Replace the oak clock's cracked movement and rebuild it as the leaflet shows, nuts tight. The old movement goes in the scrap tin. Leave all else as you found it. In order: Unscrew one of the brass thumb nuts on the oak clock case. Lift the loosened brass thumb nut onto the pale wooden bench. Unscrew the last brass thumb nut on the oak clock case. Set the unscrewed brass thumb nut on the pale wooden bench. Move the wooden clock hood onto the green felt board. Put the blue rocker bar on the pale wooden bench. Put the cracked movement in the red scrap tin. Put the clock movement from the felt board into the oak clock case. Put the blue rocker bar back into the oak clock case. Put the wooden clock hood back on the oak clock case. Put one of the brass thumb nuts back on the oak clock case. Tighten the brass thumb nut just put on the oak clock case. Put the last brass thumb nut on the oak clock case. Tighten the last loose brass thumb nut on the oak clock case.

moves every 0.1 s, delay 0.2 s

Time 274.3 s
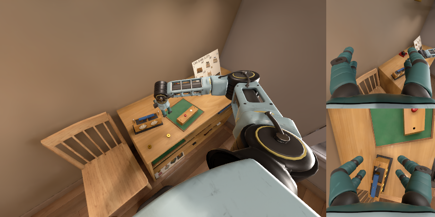C549 R502632368504593535556527422073t518455631i519544631m481544631r481455631e569561333 L405528286508514599600501492111t519566631i519434631m481434631r481566631e386584191 E467548

R566512516499496488500
R566512517494497486500
R564513517491497486500
R556517515489498487500e505497497
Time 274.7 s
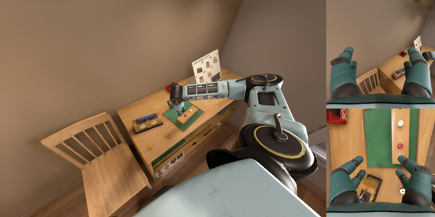C548 R525636374513591540564523427073t518455631i519545631m481544631r481455631e583560326 L405528286508514599600501492111t519566631i519434631m481434631r481566631e386584191 E467548

R545522512488499489500
R529525508491499492500
R515524504
R506517500
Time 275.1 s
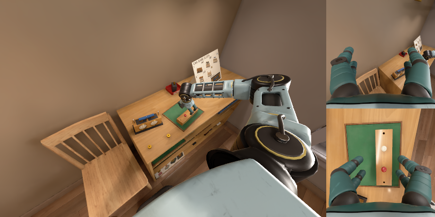C548 R544643379525593528568503427073t518455631i519545631m481544631r481455631e587559323 L405528286508514599600501492111t519566631i519434631m481434631r481566631e386583191 E467548

R502509499
hold
hold
hold
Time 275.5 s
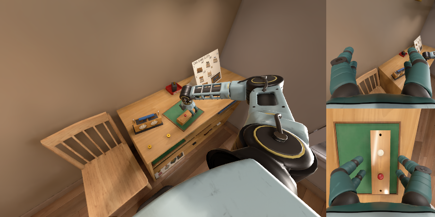C549 R546649379527593526569500427073t518455631i519545631m481544631r481455631e585561325 L405528286508514599600501492111t519566631i519434631m481434631r481566631e386583191 E467548

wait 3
R499499499
hold
R499499499
hold
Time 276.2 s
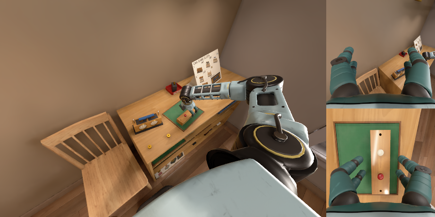C549 R546649379527593526569500427073t518455631i519545631m481544631r481455631e584561325 L405528286508514599600501492111t519566631i519434631m481434631r481566631e386583191 E467548

hold
R500508499
R500516499
R500523499
R499524499
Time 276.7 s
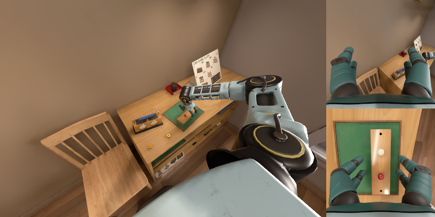C548 R546650379527593526569500427073t518455631i519545631m481544631r481455631e584561325 L405528286508514599600501492111t519566631i519434631m481434631r481566631e386583191 E467548

R500522499
R500518498
R500511498
hold
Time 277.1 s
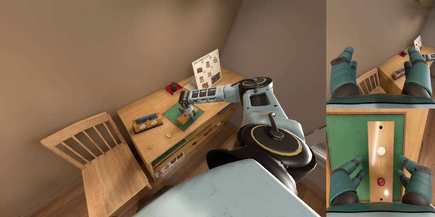C549 R546658379528593525569499427073t518455631i519545631m481544631r481455631e581564326 L405528286508514599600501492111t519566631i519434631m481434631r481566631e386583191 E467548

R500502499
hold
hold
hold
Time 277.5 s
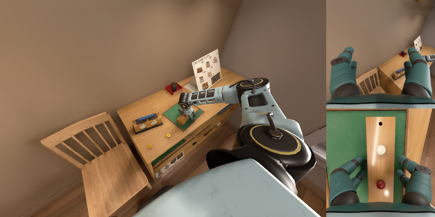C549 R546661379528593526569500427073t518455631i519545631m481544631r481455631e580565327 L405528286508514599600501492111t519566631i519434631m481434631r481566631e386583191 E467548

Rt500507500i500494500m500493500r500506500
Rt500513500i500488500m500487500r500512500
Rt500513500i500488500r500512500
Rt500501500i500497500m500498500r500503500
Rt500504499i500493499m500493499r500507499
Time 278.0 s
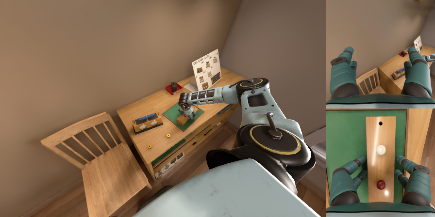C549 R546661379527593526569500427059t518464631i519538631m481537631r481462631e580565327 L405528286508514599600501492111t519566631i519434631m481434631r481566631e386583191 E467548

Rt500510499i500485498m500484498r500514498
Rt500517497i500476495m500475495r500524495
hold
hold
hold
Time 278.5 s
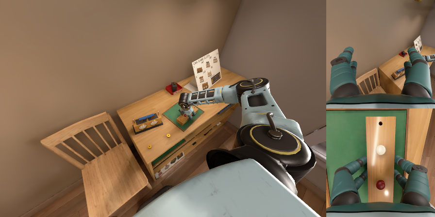C549 R546661379527593526569500427050t518467630i519534631m481533631r481467631e580565327 L405528286508514599600501492111t519566631i519434631m481434631r481566631e386583191 E467548

R501487499
R500473499
R496455498
R491445496
R480442494500501500500
R469445491500502500500
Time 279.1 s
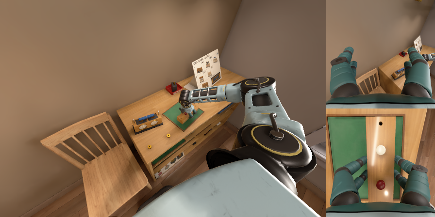C549 R546653379527593526569500427050t518467630i519534631m481533631r481467631e583562325 L405528286508514599600501492111t519566631i519434631m481434631r481566631e386583191 E467548

R455454488499506500500e480490514
R446464486499509500500
R439475485499511500500
R436483483500511500500
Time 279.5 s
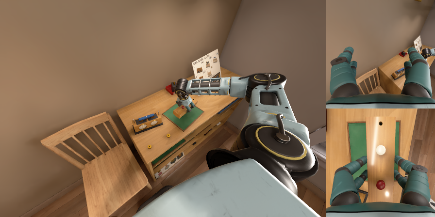C548 R536635377527593525567501426050t518467630i519534631m481533631r481467631e583558326 L405528286508514599600501492111t519566631i519434631m481434631r481566631e386583191 E467548

R435487482500510500500
R435488482500509500500
R435488482500509500500
R435488482500508500500
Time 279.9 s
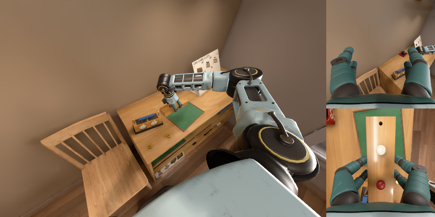C549 R515628371530593521557500418050t518467630i519534631m481533631r481467631e567558334 L405528286508514599600501492111t519566631i519434631m481434631r481566631e386583191 E467548

R435488482500508500500
R436490482500508500500
R441497483501508500500
R449506485501507500500
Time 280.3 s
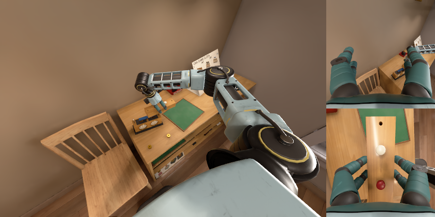C549 R492624366533593517548500412050t518467630i519534631m481533631r481467631e547559337 L405528286507514599600501492111t519566631i519434631m481434631r481566631e386583191 E467548

R466514490501505501500
R483518495
R496516498
R501510500
